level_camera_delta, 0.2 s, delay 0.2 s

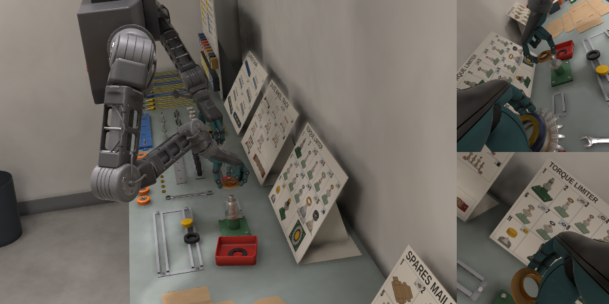R -68 874 1680, 0 100 0, 98 0 20, 51, tips 15 13 125, 24 80 125, 6 79 125, -10 43 56. L -131 827 1947, 1 100 -1, -57 1 82, 82, tips 15 2 125, 24 -94 125, 6 -96 126, -10 -43 56. Camera 1024, -4 41 91, 100 9 0

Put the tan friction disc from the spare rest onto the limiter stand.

R501505460500500500485t501516498i499492499m500492498r500500500 L500499500500500500485t503452494i497528499m501524498r500500500
